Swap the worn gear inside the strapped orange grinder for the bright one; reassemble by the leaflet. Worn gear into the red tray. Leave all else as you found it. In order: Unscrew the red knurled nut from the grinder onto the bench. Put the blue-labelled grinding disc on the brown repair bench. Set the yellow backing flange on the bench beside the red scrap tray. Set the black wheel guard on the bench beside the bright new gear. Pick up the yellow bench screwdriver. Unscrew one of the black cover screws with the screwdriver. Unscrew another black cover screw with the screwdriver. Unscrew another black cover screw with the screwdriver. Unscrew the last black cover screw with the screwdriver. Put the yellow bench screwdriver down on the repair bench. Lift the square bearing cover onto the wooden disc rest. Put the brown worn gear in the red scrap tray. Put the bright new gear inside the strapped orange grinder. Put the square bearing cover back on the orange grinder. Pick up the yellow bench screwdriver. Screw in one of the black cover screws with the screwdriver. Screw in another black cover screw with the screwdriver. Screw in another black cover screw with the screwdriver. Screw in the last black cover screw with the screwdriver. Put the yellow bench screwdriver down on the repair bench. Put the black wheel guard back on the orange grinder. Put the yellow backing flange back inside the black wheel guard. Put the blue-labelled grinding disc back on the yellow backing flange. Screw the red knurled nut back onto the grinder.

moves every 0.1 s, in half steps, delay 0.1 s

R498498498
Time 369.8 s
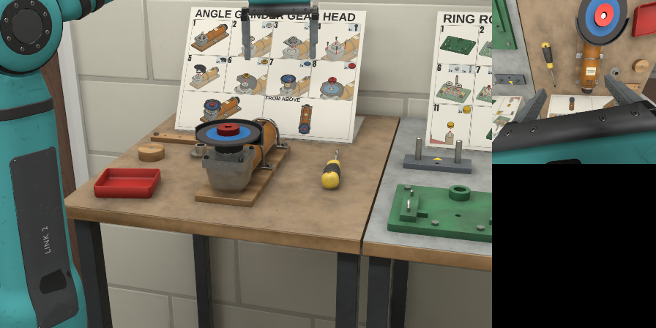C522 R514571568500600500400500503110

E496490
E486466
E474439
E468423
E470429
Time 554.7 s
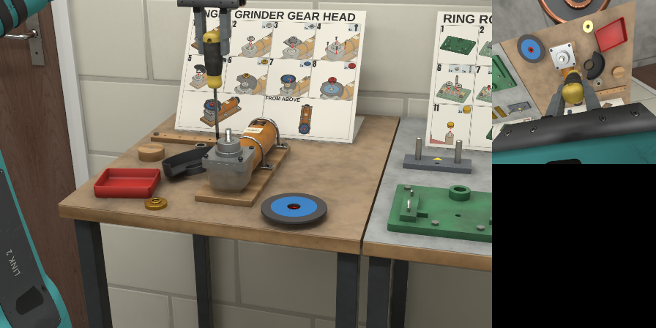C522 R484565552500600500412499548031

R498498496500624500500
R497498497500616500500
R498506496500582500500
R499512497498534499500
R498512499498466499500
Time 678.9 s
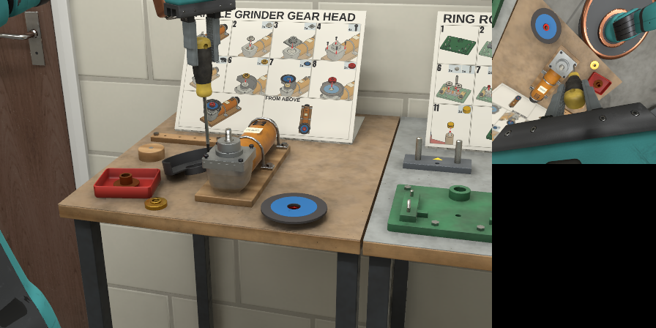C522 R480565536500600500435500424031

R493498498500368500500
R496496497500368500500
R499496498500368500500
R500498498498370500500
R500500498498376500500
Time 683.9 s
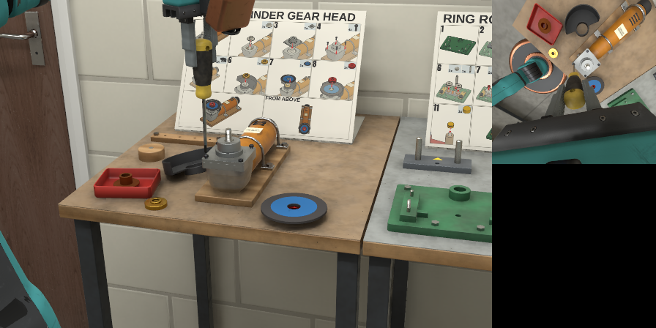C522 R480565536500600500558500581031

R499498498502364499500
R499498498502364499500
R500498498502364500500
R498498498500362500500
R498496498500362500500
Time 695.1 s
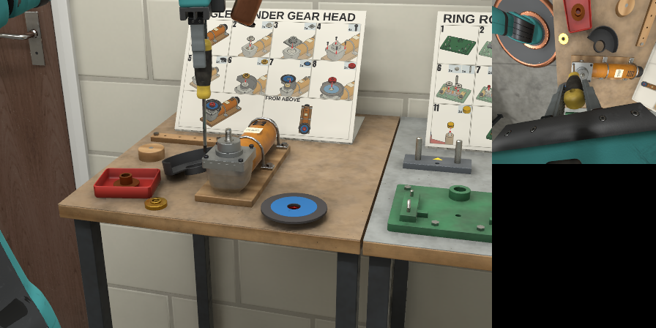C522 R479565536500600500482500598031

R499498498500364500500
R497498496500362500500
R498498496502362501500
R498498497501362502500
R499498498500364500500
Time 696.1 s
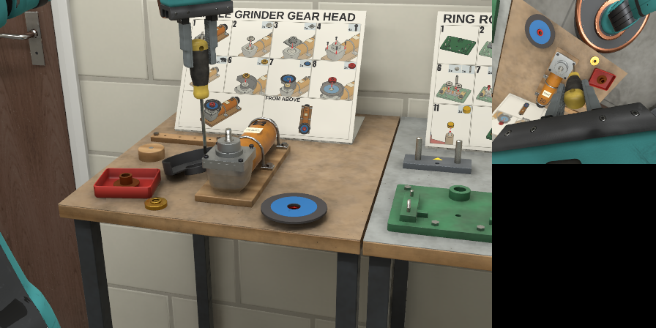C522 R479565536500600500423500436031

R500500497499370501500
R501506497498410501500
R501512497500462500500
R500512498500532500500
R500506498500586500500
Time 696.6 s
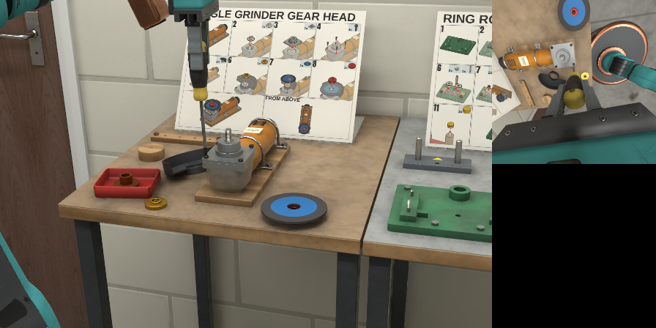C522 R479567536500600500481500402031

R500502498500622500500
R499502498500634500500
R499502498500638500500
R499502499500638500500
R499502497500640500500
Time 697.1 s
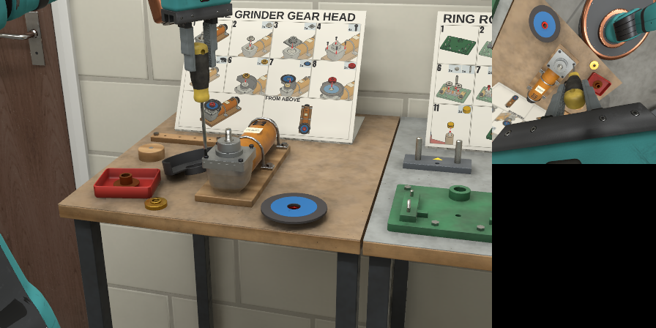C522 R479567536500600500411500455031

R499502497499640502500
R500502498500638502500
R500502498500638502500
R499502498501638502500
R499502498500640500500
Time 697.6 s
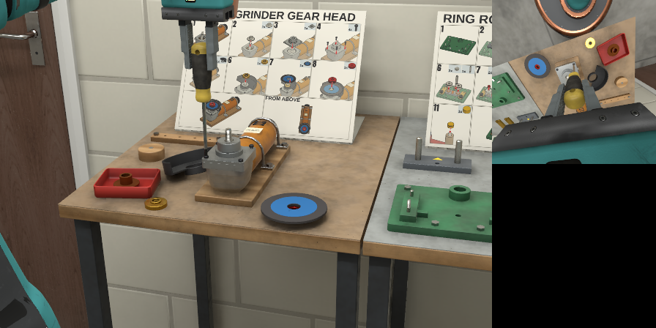C522 R480567536500600500416500554031

R499502498500640500500
R498502499499638502500
R499502497499638502500
R501502498499638502500
R500502498500640502500
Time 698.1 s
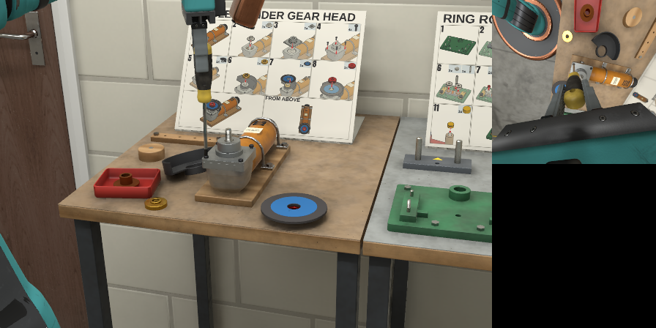C522 R480567536501600500505500600031

R500502498500640502500
R499502498500638500500
R499502498500638500500
R499502499500638500500
R499502497502632501500
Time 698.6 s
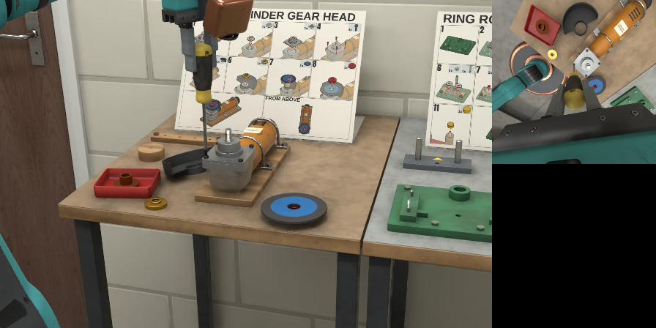C522 R479567536501600500589500546031

R501502498502592501500
R500502498500548502500
hold
hold
R500502498500502500500
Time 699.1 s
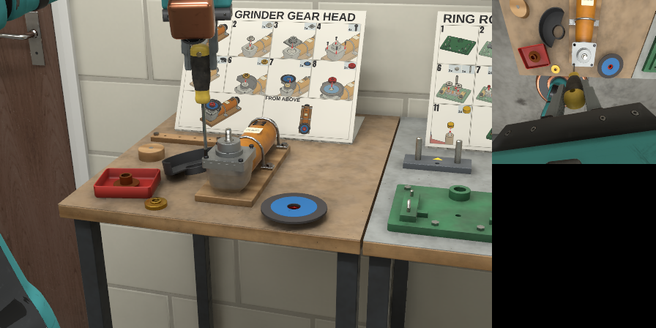C522 R480567536500600500600500497031

hold
hold
R500494498500486500500
R500486498500464500500
R500486498500426500500
R500490498500394500500
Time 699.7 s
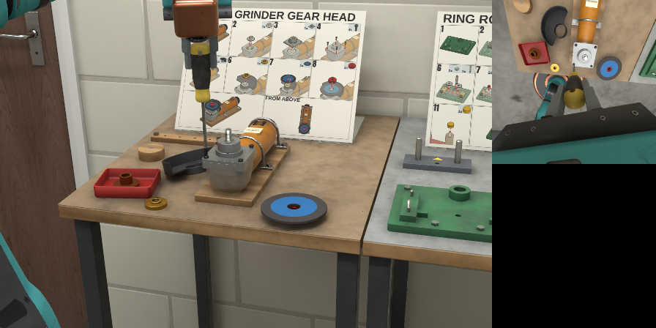C522 R480566536500600500599500516031

R500496498500374500500
R498496499502366501500
R498496499502364501500
R499498499500362500500
R499498498502362499500
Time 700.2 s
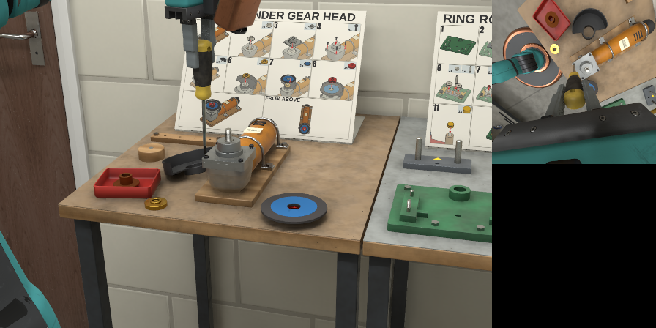C522 R479566536500600500540500592031

R499498498502362499500
R500498498502364500500
R498498498500364500500
R498498498500364500500
R499498497500362500500
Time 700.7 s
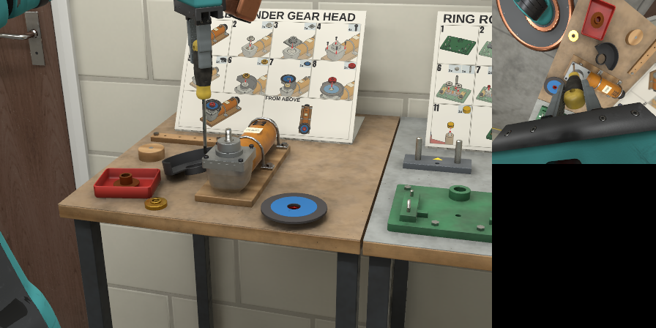C522 R479566537500600500441500581031

R500496497500362500500
R499496496500362500500
R498498497501364502500
R499498496501364502500
R500498496500364502500
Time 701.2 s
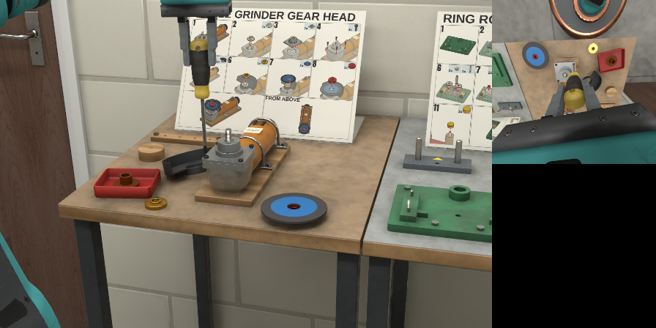C522 R479566536500600500401500489031

R500498496500362500500
R499498496500362500500
R499498497500362500500
R500498497500364500500
R500498497500370500500
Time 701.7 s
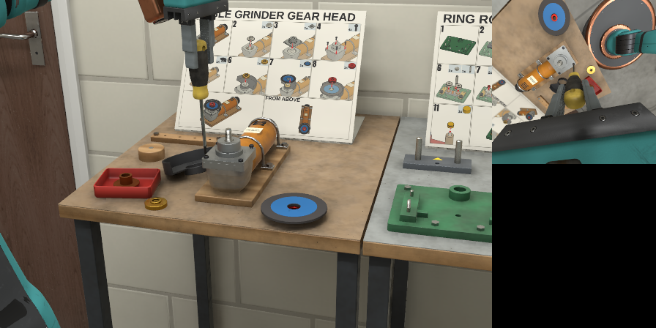C522 R479566536500600500460500409031

R501506497500410500500
R500512498500460500500
R500512498500532500500
R500504498500588500500
R500502498500622500500
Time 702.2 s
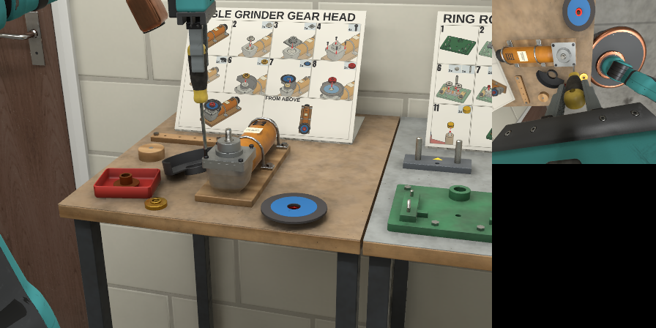C522 R479567536500600500475500403031

R500502498500634500500
R499502498500638500500
R499502498500638500500
R500502497499638502500
R501502498499638502500
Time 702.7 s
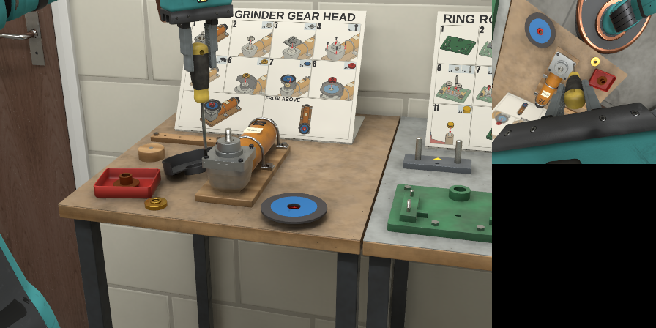C522 R479567536500600500402500481031

R501502498499640502500
R498502498500640502500
R498502498500640500500
R497502499500638500500
R499502498501638502500
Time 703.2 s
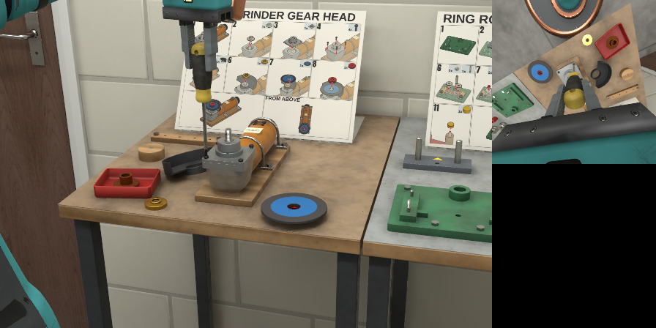C522 R479567536501600500427500568031

R501502499500638503500
R501502498500640503500
R498502499499640502500
R498502498500640500500
R498502498500638500500
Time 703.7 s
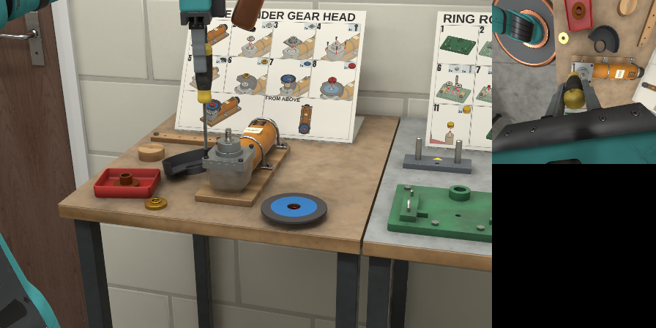C522 R480567536501600500522500597031

R500502498500638502500
R499502498501638502500
R499502498501640502500
R498502499502632501500
R501502498502592501500
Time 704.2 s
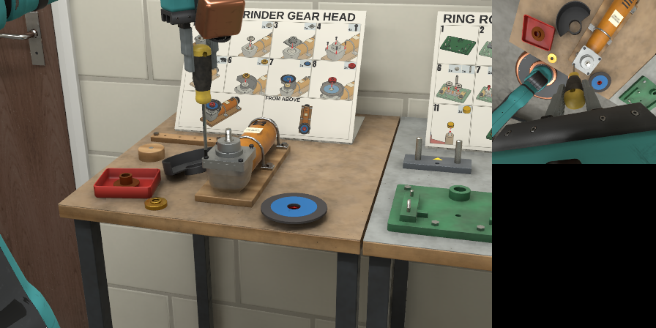C522 R479567536501600500595499531031

R500502500499548502500
hold
hold
R500502498
R500500498502498500500
R500494498502484500500
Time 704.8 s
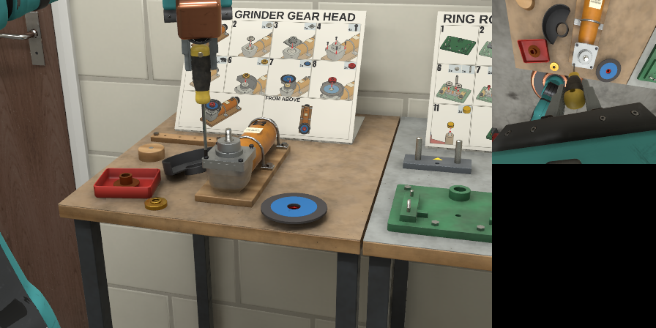C522 R480567536500600499599500510031

R500486498502466500500
R500486498500434500500
R500490498500404500500
R499496498500384500500
R498496499500378500500
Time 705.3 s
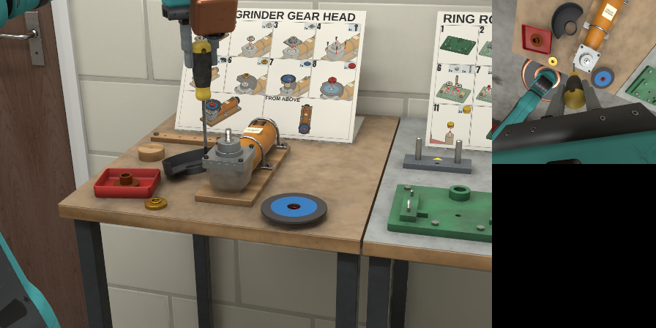C522 R480566536500600500586500552031

R498498499500376500500
R499498499501376499500
R499498498502376499500
R499496498502376499500
R500498498500376500500
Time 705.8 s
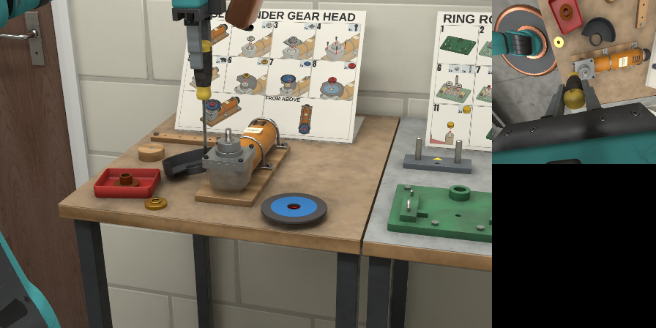C522 R479566536500600500508500600031

R500498498500376500500
R498498498500376500500
R499498497500376500500
R498498496500376500500
R499498496501376501500
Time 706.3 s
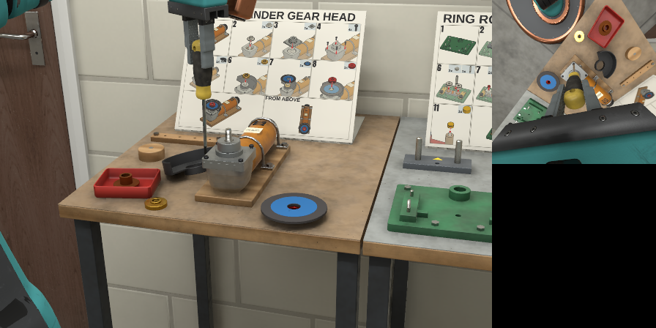C522 R479566537500600500424500565031

R498496497501376502500
R499498498500384500500
R500506498500418500500
R500512498500466500500
R500512496500532502500
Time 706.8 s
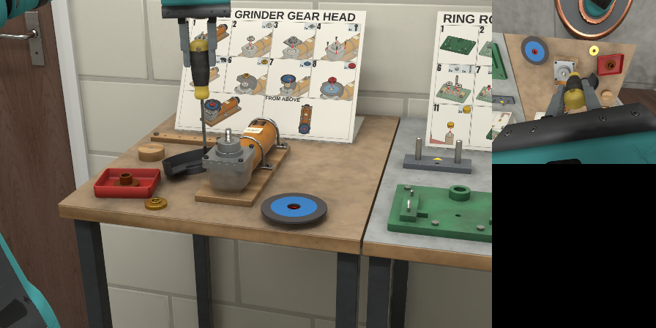C522 R479567536500600500400500490031

R500506498500588500500
R500502498500622502500
R500502498500636502500
R499502498501638502500
R499502498501638502500
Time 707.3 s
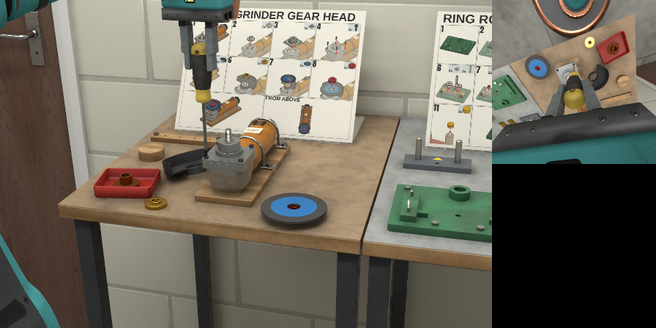C522 R479567536500600500418500558031

R499502498498638501500
R500502500499640502500
R500502500499640502500
R500502498500640502500
R500502498502640502500
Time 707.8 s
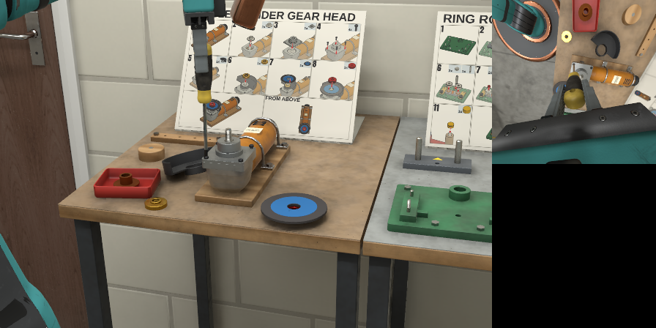C522 R480567536501600500508500600031

R500502498500640502500
R499502498501640502500
R499502498501634502500
R499502499501596501500
hold
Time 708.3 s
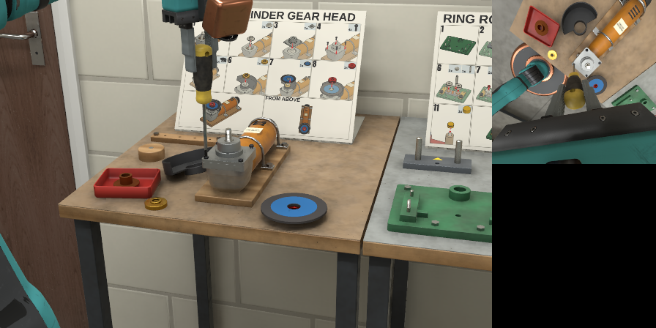C522 R480567536500600500588500547031

hold
hold
hold
R500490500
R500478500502498501500
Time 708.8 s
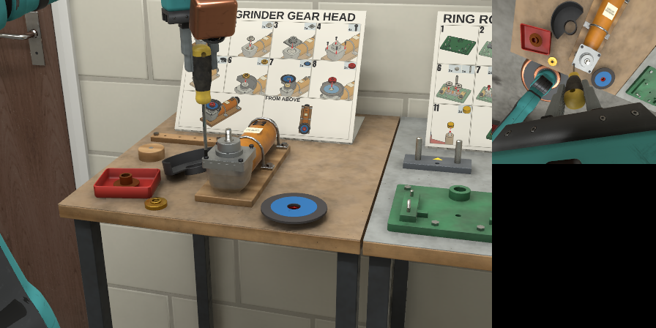C522 R480567536500600500593500536031

R500476500502462501500
R500476500502420501500
R501488503500386500500
R502498508500374500500
R503498511500372500500
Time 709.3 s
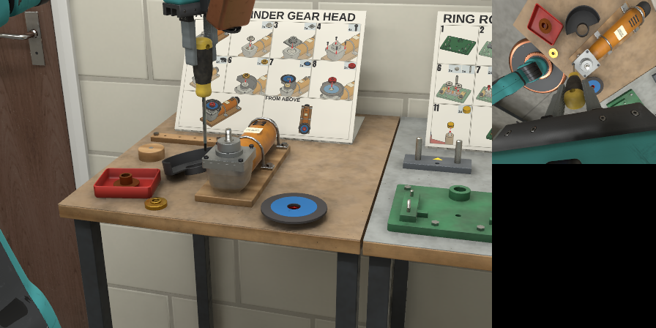C522 R480565537500600500558500581031

R503498515502372499500
R506498517502372499500
R504498518502370500500
R505498518500370500500
R505498519500372500500
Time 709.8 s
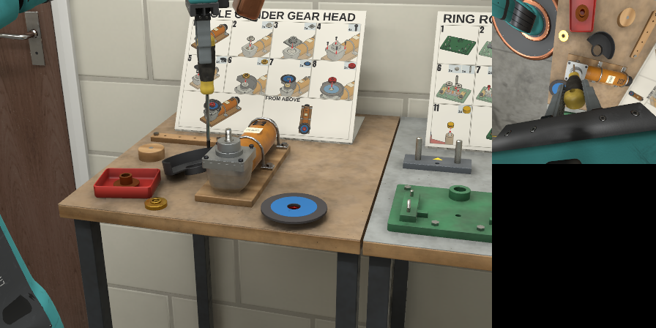C522 R481565541500600500465500594031

R505498521500372500500
R505498522502372501500
R506498522501370501500
R507498520500370500500
R506498519500372500500
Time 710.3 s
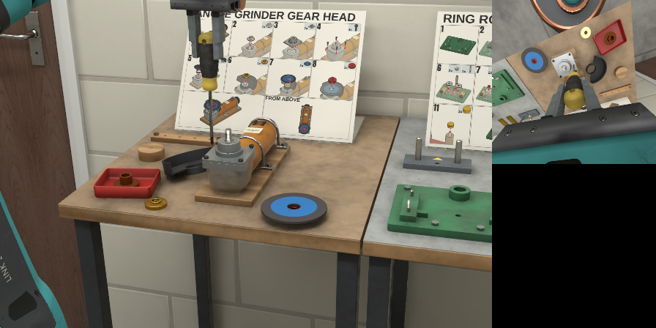C522 R482565547500600500401500513031

R504496518500372500500
R505498518500372500500
R506498515500370500500
R504498512500372500500
R504496509499372502500
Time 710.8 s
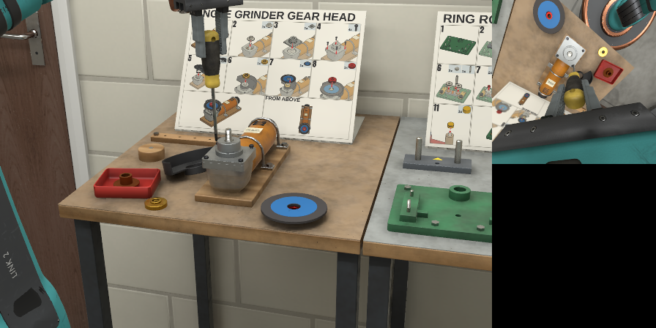C522 R483565550500600500427500432031

R502496507500372500500
R502498503500370500500
R500498500500370500500
R500498498500372500500
R500498498500372500500
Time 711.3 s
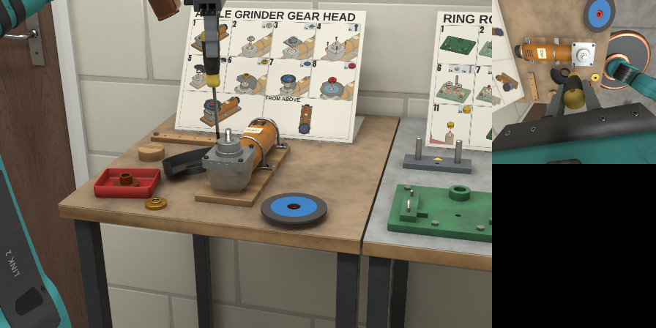C522 R484565552500600500516500401031

R500498498500378500500
R501506498498414499500
R499514497498464499500
R498514499500532500500
R498508499500588500500
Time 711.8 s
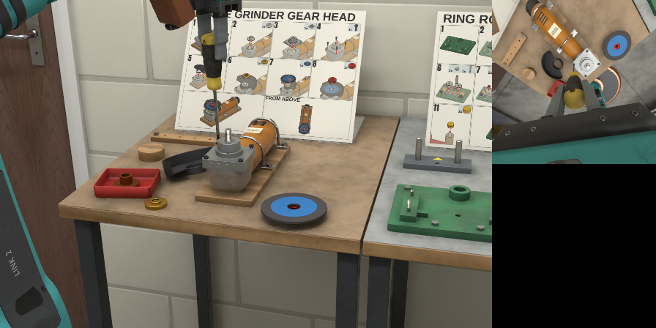C522 R484566552500600500561500421031

R498504499500622500500
R499502497500634500500
R499502497500638500500
R498502498500638500500
R500502498500640500500
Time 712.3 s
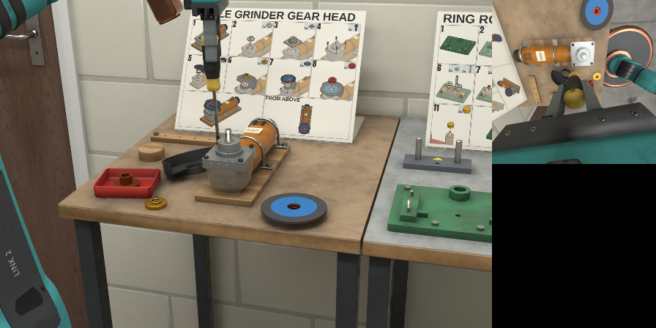C522 R484567552500600500469500405031

R499502498500638500500
R499502498500640500500
R499502499500638500500
R500502497500638500500
R499502497500638500500
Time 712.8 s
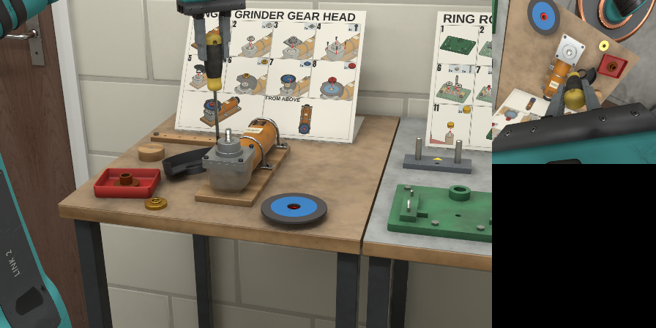C522 R484567552500600500402500479031

R498502498500640500500
R498502498500640500500
R500502498500638500500
R499502498500638500500
R499502498500638500500
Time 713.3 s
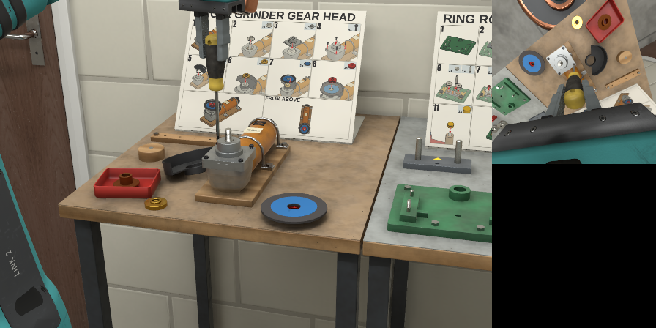C522 R484567552500600500433500574031

R499502499500640500500
R499502497500640500500
R499502497500638500500
R500502498500638500500
R500502498500638500500
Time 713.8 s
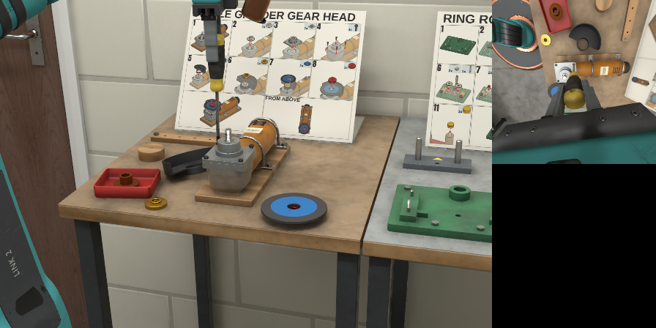C522 R484567552501600500530500595031

R499502498501640502500
R498502497501640502500
R499502496500638500500
R498502496500638500500
R499502497500638500500
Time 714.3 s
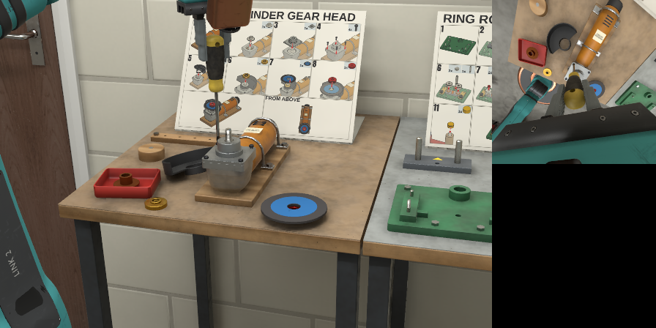C522 R484567552501600500598500522031

R498502498500632500500
R500502498500592500500
R500502498500548500500
hold
hold
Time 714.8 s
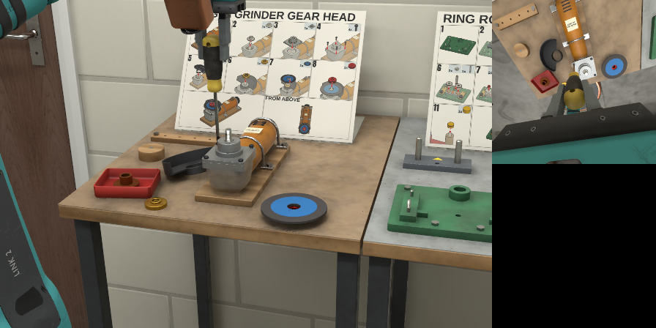C522 R484567552500600499592499461031

hold
R499494498500486500500
R499486498500464500500
R499486498500428500500
R499490498503394501500
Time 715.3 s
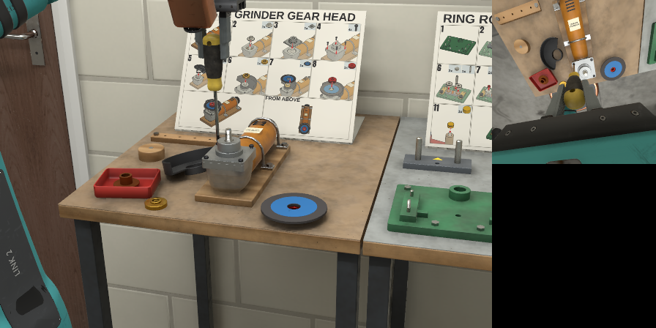C522 R484566552500600499598500480031

R500494498502374500500
R500496498500366500500
R500496498500364498500
R499498497500362500500
R498498499500362500500
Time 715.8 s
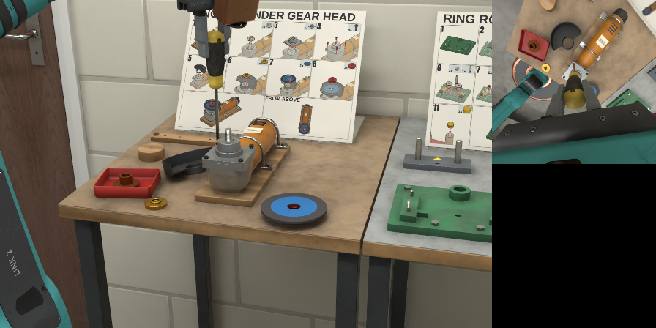C522 R484565552500600500570500572031

R499498499500362500500
R499498498502364499500
R499498498502364499500
R498496498500364500500
R498496498500362500500
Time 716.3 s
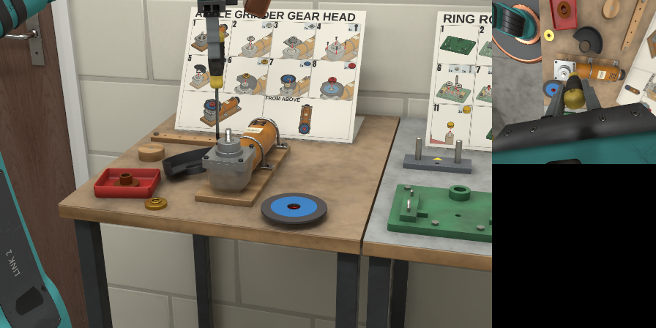C522 R484565552500600500473500596031

R499498498500362500500
R499498497502362501500
R497498497500364500500
R498496497500364500500
R498498496500362500500
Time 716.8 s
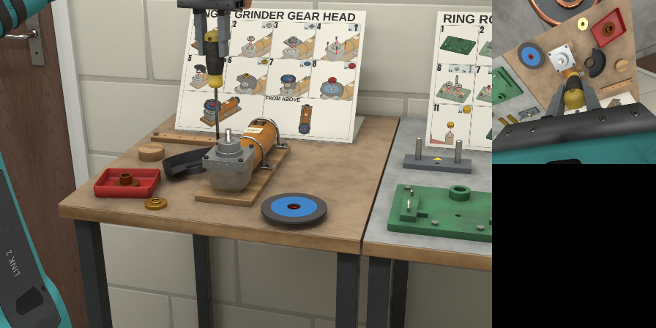C522 R484565552500600500403500525031

R499498498501362502500
R500498498500362502500
R498496498500364500500
R499496497500364500500
R498498496500370500500
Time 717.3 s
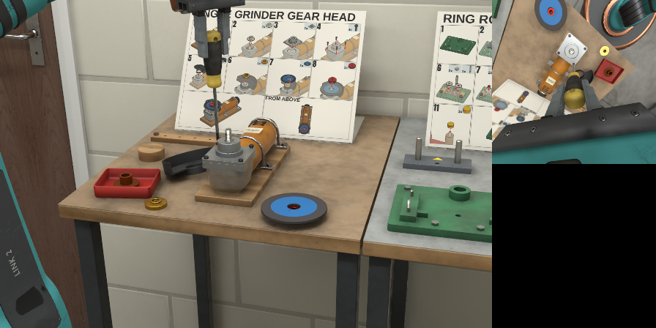C522 R484565552500600500429500429031

R500506497500408500500
R501514497500460500500
R499512498500532500500
R499506498500588500500
R499502498500622500500
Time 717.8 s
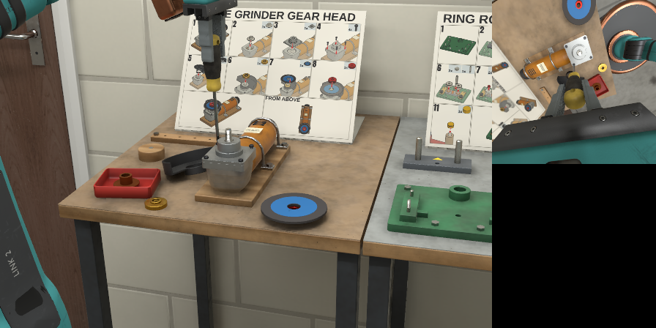C522 R484567552500600500443500418031

R499502498500636500500
R499502499500638500500
R498502499500640500500
R499502497500640500500
R500502498500640500500
